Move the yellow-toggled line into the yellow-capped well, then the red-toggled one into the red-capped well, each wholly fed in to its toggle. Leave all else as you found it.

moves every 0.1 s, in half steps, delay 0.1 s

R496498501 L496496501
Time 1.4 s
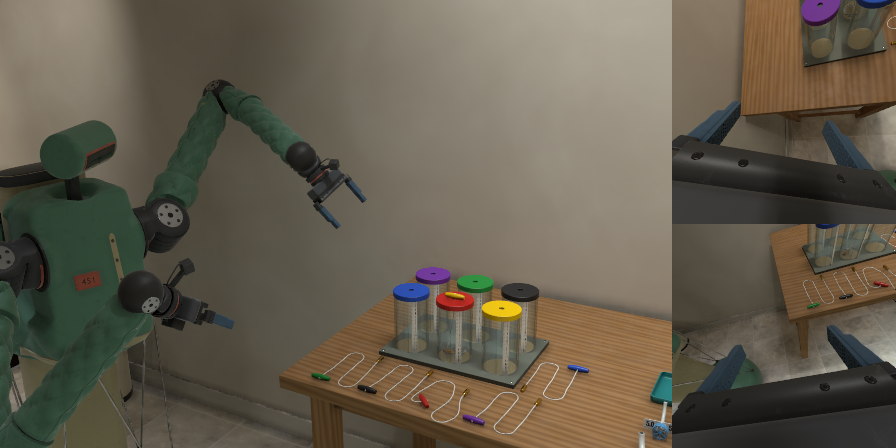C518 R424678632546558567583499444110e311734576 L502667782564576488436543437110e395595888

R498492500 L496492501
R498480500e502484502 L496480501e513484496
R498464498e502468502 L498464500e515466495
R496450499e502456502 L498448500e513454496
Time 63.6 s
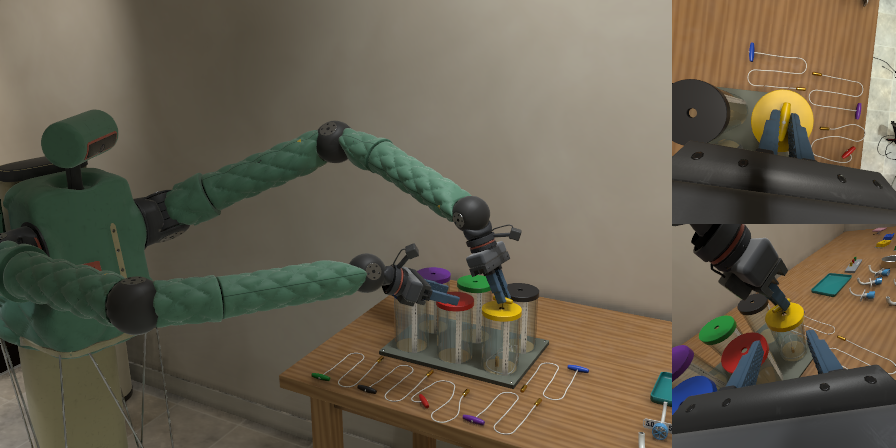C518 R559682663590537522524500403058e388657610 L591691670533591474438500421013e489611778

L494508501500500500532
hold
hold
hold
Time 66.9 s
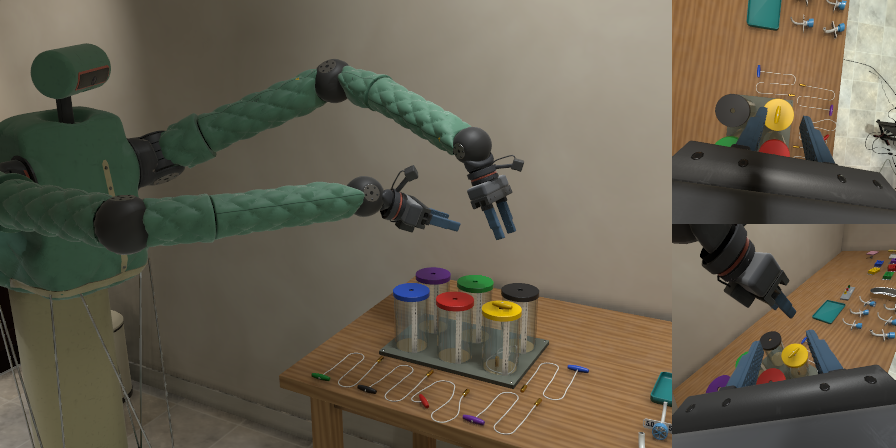C518 R559635663590537522524500403058e388611610 L591646670533591474438500421045e489567779

R494470501e513482518 L496470501e511492472
R494482503e513494518 L496480501e511504472
R492494501
hold
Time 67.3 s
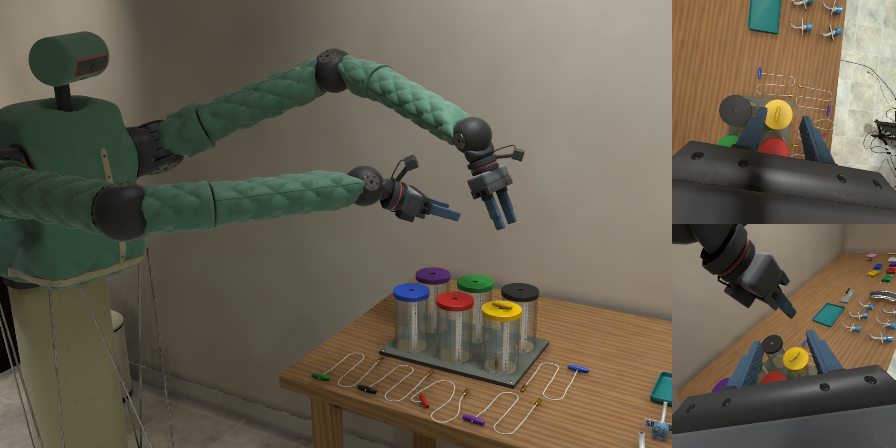C518 R559632663590537522524500403058e388607610 L591643670533591474438500422045e489562779

hold
hold
hold
R489510498498500502503 L489502506498506498503
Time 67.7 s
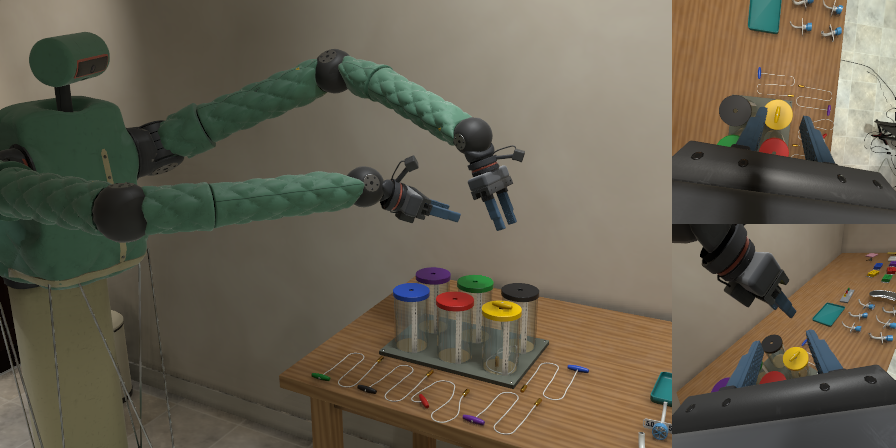C518 R559632663590537522524500403058e388607610 L591643670533591474438500422045e489562779

R486528492497500507500 L484516515493514497506
R481554483496500513500 L477536531487524494500
R473576476497500519500 L467552543482534493506
R468598471496502525500 L459564552478542490500e514564587
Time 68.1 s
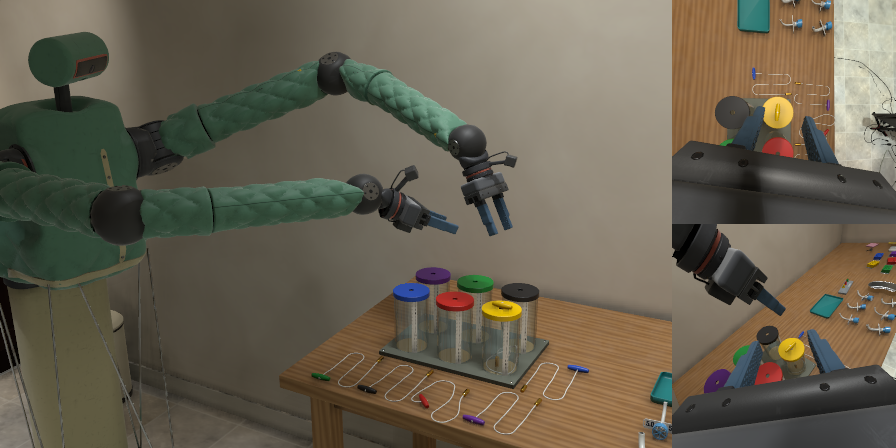C518 R556643659587545521524500403061e387609608 L586650675531587462426497433057e490568793

R465612466493502528504 L452574558475550488503e508562586
R463612462493502528500 L448576560474552489500e508582586
R462614460493502528500 L448578560474550489500e507620596
R467602465494500525500 L454568557476546490500e505622582
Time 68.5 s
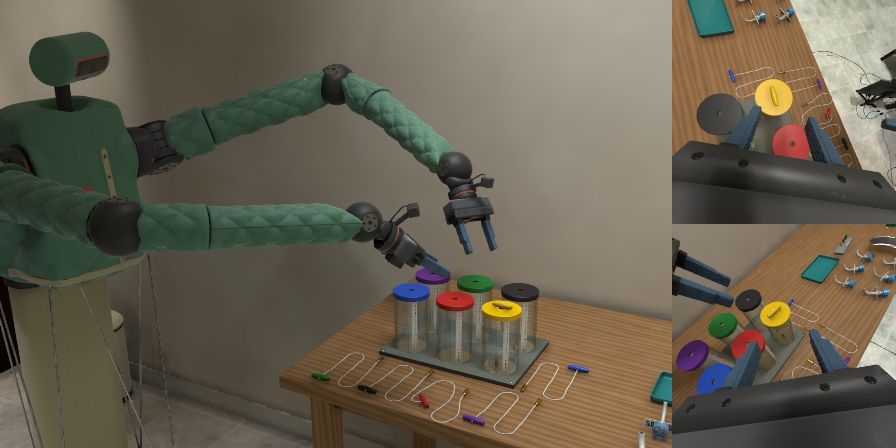C518 R549667651576562518523500403065e385616606 L576667687519576437407494464060e490582816

R472588471496500523500 L459558554478542492500e501584551
R470588471496502523500 L458554548478540492500e500550524
R465596466494502523500 L457554544480538491500e503532506
R463606462493502526500 L461548542482534491500e507526493
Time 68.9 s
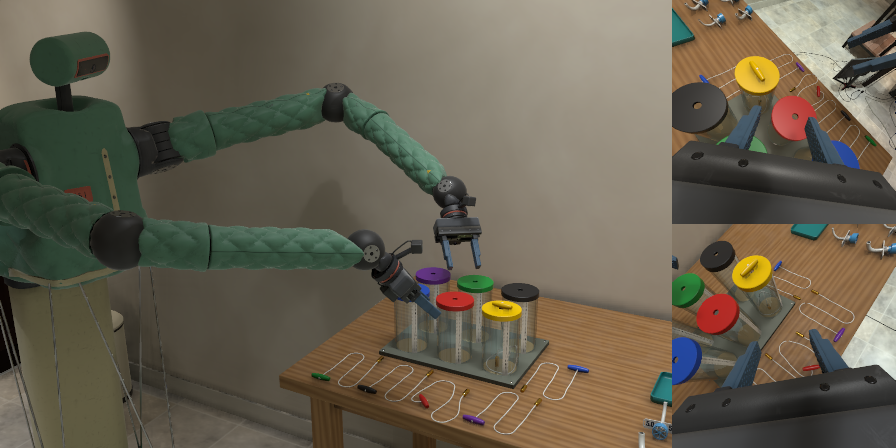C518 R544688645564575515522500403065e385622607 L568681698503564424400497493060e488592827

R463612462493500528500 L471532532487526494500e509518482
R465610462493500530500 L482520522491516496500e511518480
R468598467493502526500 L490504510496508499500e512512475
R471580475494502521500 Le511508474
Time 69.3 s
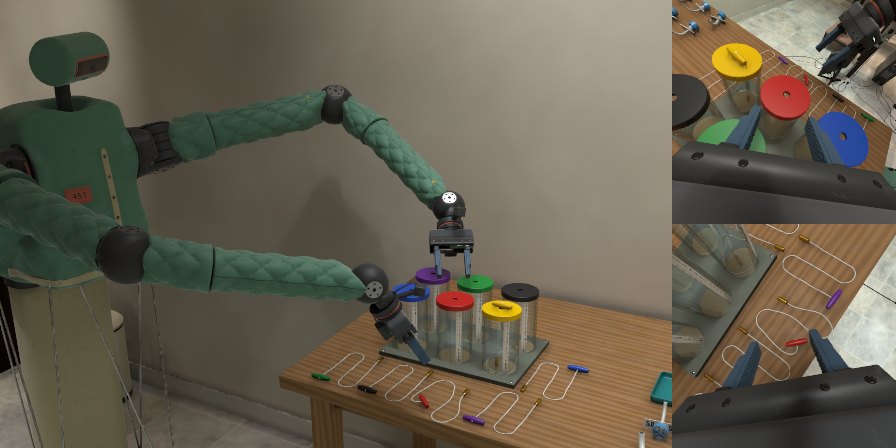C518 R537711637548587511522500402065e387632611 L565686702495559419400500506060e488593829

R476554482497500515500 L496494501
R486530488498500509500
R491510494
hold
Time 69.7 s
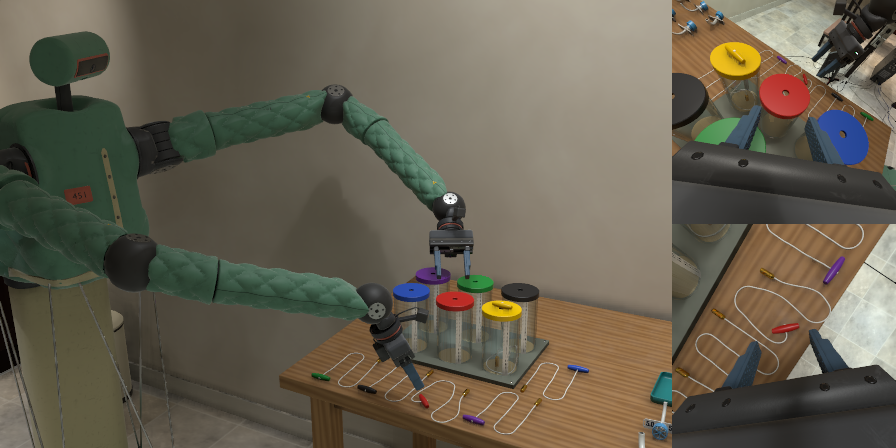C518 R534720634542590509522500402065e389635614 L565686702495559419400500506060e488593828

hold
hold
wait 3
R498494500
hold
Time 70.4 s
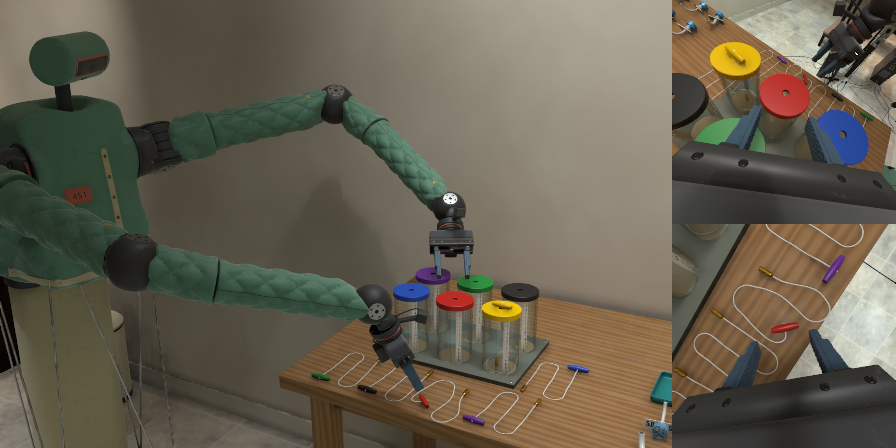C518 R535720634542590509522500402065e389635614 L565686702495559419400500506060e488593828

hold
hold
R500506500500500500495
R504520501
R511538504
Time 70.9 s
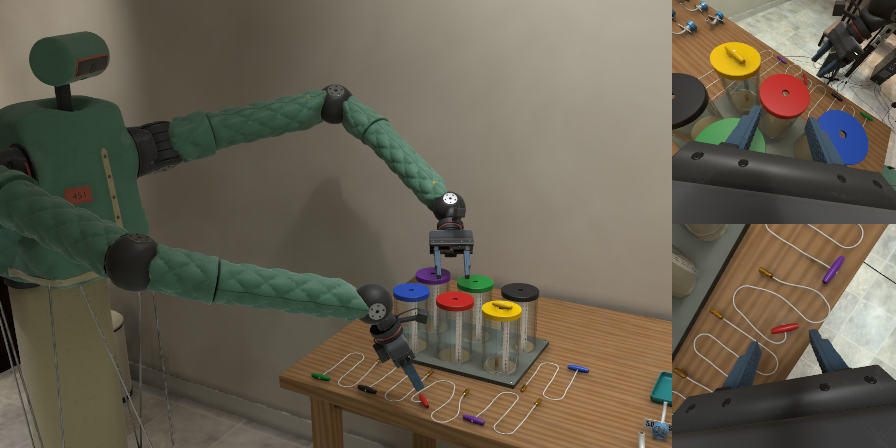C518 R535721634541591509522500402065e390637616 L565686702495559419400500506060e488593828

R517546505
R516546507
R511536506
R505522503
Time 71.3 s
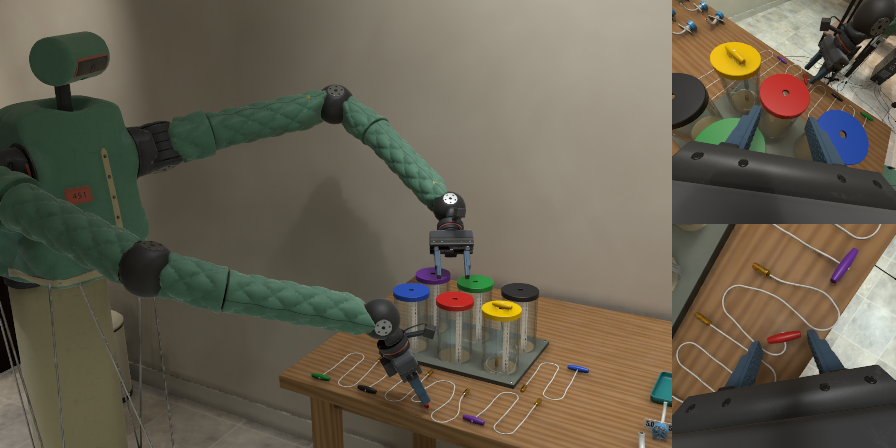C518 R539732635541591510522500402060e394645626 L565687702495559419400500506060e488593828

R500508502
R498502500
hold
hold
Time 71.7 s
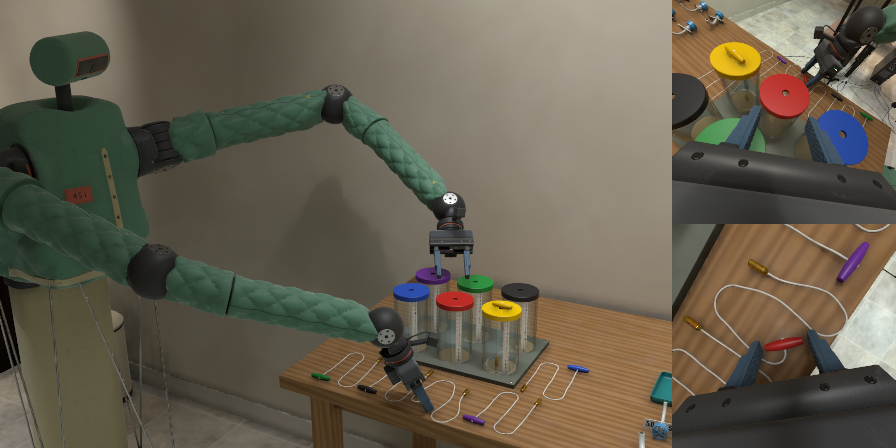C518 R540735635541591509522500402060e395646629 L565686702495559419400500506060e488593828

R494494501500500500460
R494494501500500500460
R494494501500500500460
R494494501500500500490
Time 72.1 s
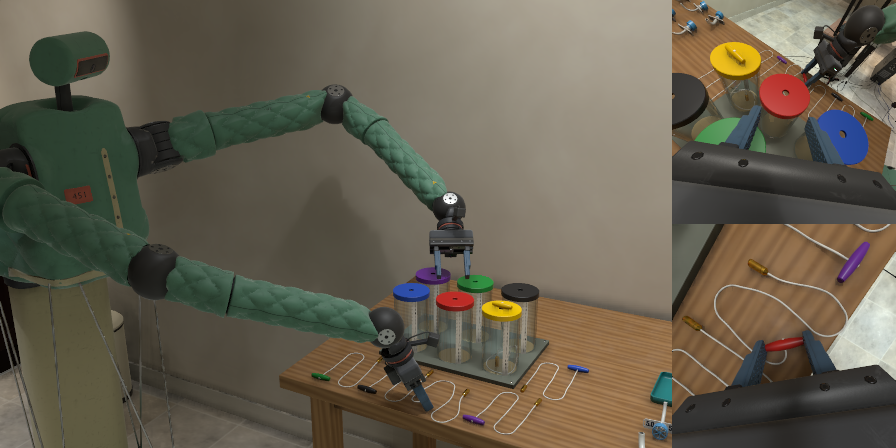C518 R540735635541591509522500402049e395646629 L565686702495559419400500506060e488593828

R496494501500500500490
R496494501500500498490
hold
R494494501
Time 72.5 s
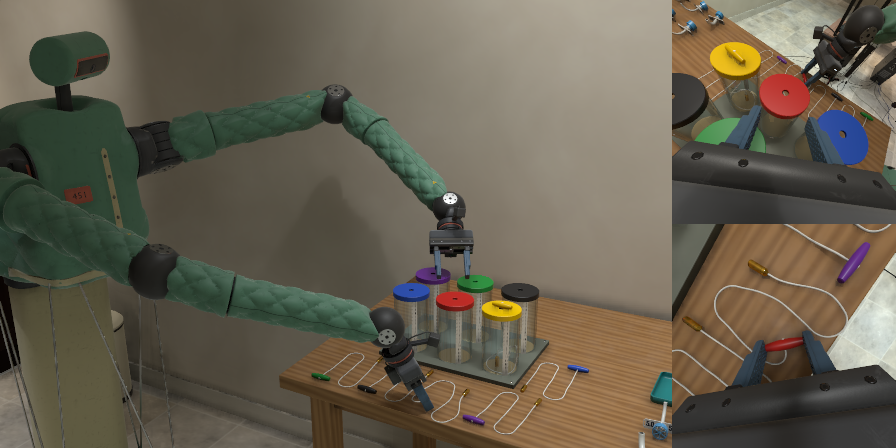C518 R541735635542590509522500402049e395646628 L565686702495559419400500506060e488593828

hold
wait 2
R496480501 L496494501500500500540
R498460502
R500428502
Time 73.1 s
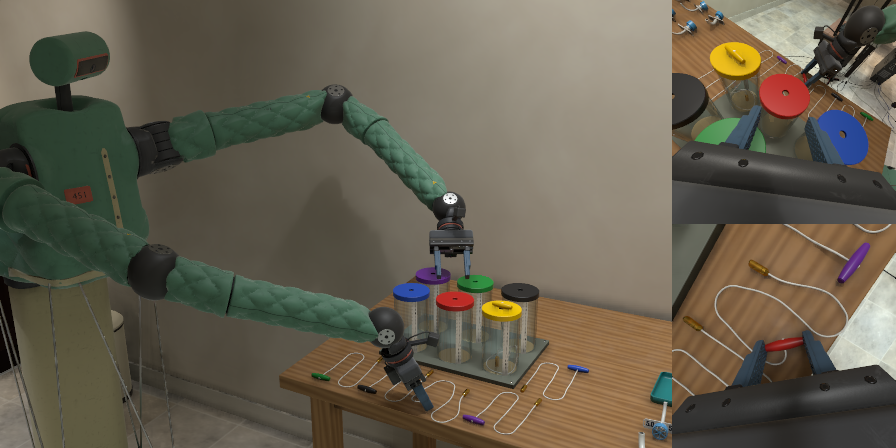C518 R541733635542590509522500402049e395645627 L565686702495559419400500506065e488593828

R503402504
R509382504500500498500
R514368510501500496500
R518362511502502491500
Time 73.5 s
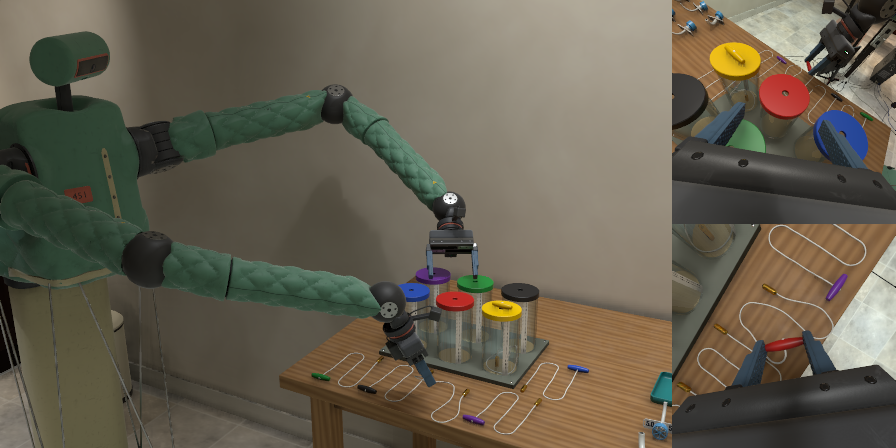C518 R543713636542590509522500402049e394632622 L565686702495559419400500506100e488593828

R523364512503502485500
R529366513502502479500
R533366514504504477500
R533364516506504475500
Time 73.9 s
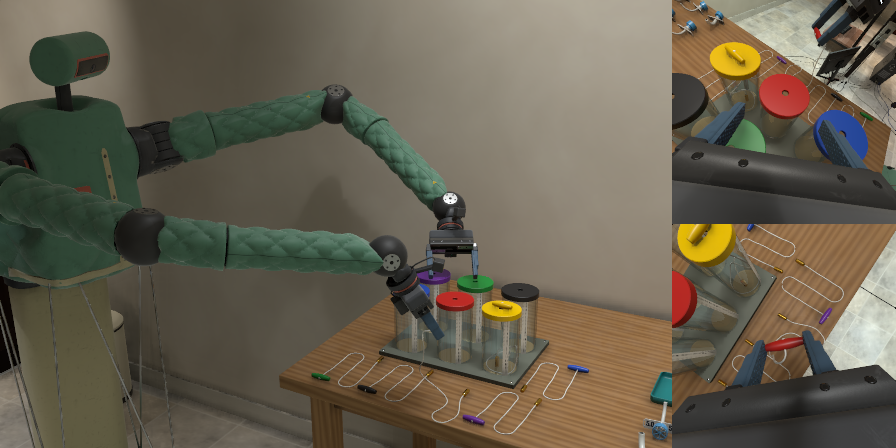C518 R549685639553584510520499402049e393619618 L565686702495559419400500506100e488593828

R533364516504504475500
R533366514504504475500
R533362516504504475500
R532366517506504475500e521466535 L496496503
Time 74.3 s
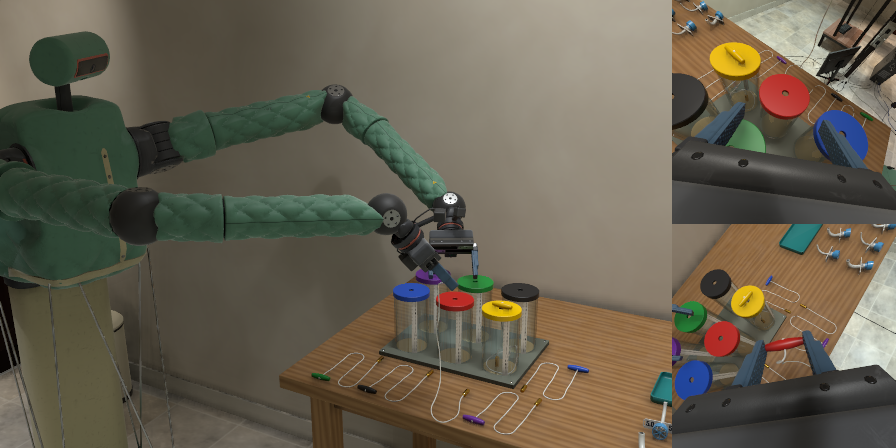C518 R557658642567574511517499401049e393608617 L565686702495559419400500506100e488593828

R532366517506504475500
R531362515503506473500
R530364517503506473500
R525376516504504477500
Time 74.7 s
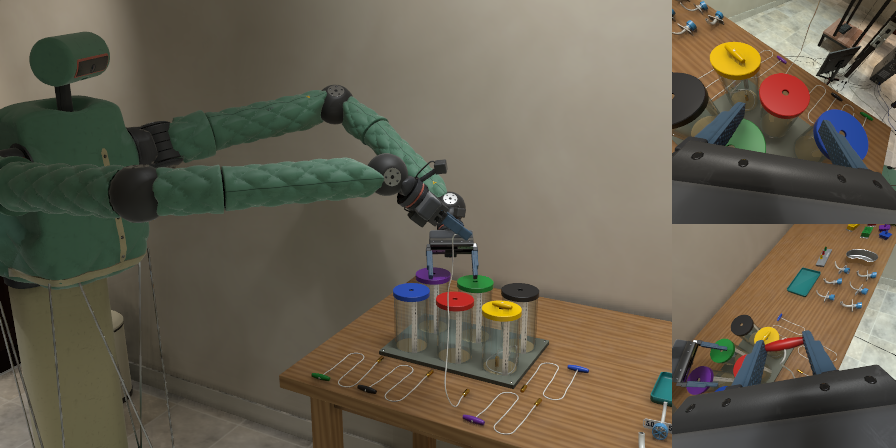C518 R565630645579560510513499401049e394596620 L565686703495559419400500506100e488593828

R523384512504502479500
R511412506501502486500
R500432502501502492500
R494458501499500496500
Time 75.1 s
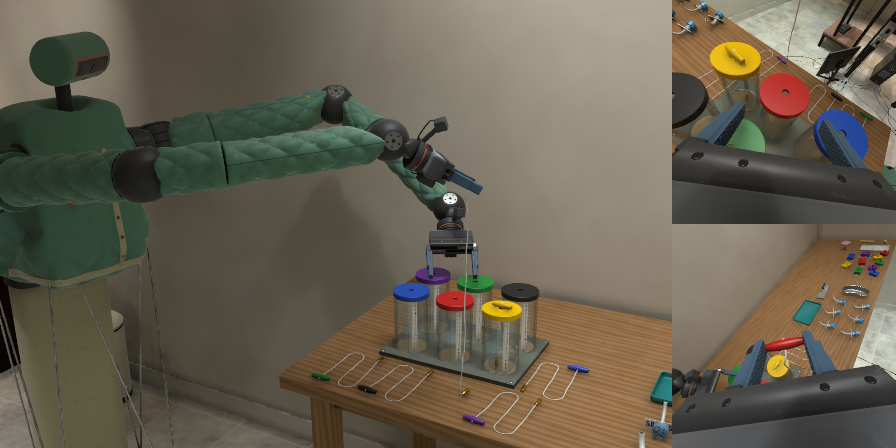C518 R570609647586550510511500401049e395590623 L565686703495559419400500506100e488593828

R492472501
R492480501500500498500
R494482501
R494484501502500498500
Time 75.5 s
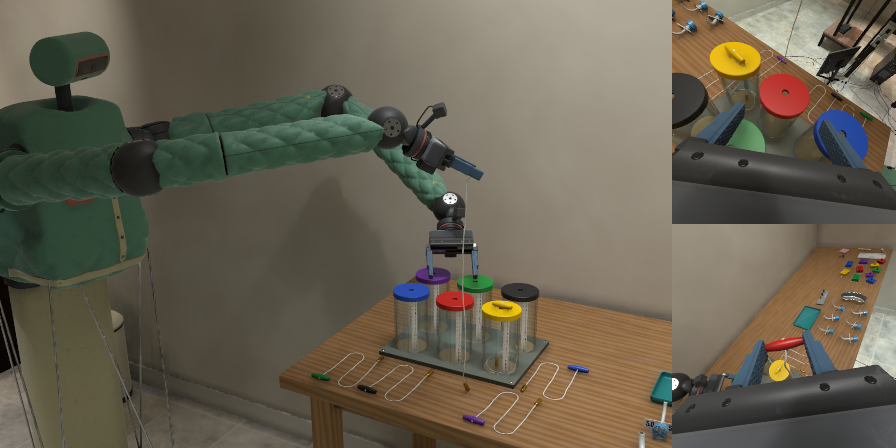C518 R569604647587549510512500401049e395588623 L565686702495559419400500506100e488593828

R494484501
R492484501500500498500
R492480501
R492472501500500498500
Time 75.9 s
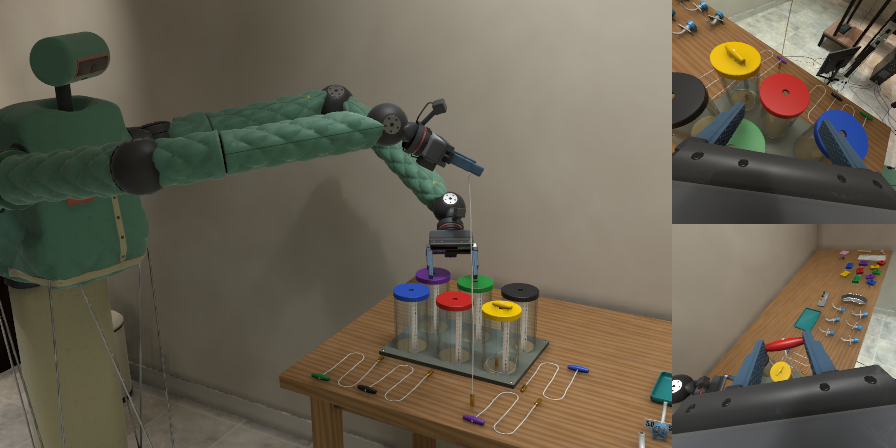C518 R569602647587548510512500401049e394587623 L565686703495559419400500506100e488593828

R494456501501500496500
R494422501501500494500
R492392503501500492500
R489374508500500490500
